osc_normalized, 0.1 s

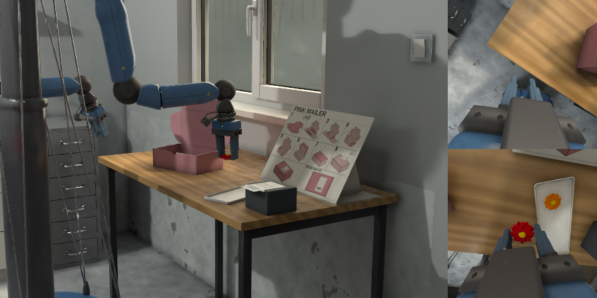R 359 -478 875, 8 -1 -100, -8 -100 0, 48. L 381 160 885, 43 1 -90, 0 -100 -1, 24. Base. Camera -1459 -1775 1312, 80 58 -18, 59 -81 0

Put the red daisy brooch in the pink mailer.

[0.070, 0.134, 0.009, 0.000, 0.000, 0.000, 0.18, 0.000, 0.000, 0.000, 0.000, 0.000, 0.000, 0.49, 0.000, 0.000, 0.000]
